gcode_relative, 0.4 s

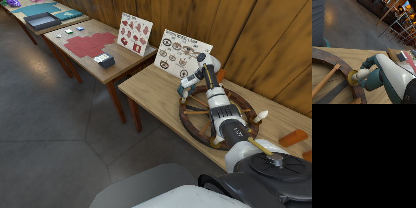R 515 -385 918, 0 0 -100, 23 97 0, 27, tips 14 25 124, 24 67 125, 6 67 125, -10 43 56, -22 42 51. Base. Camera 69 -31 1503, 58 -21 -78, -34 -94 0

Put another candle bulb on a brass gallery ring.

G91 G1 X-0.2 Y-0.3 Z-0.9 A-0.4 B0.2 C-24.3 S11.7
M100 (thumb) 1.1 4.5 -1.1
M100 (index) -0.5 -1.1 -0.1
M100 (middle) 0.1 -2.1 -0.4
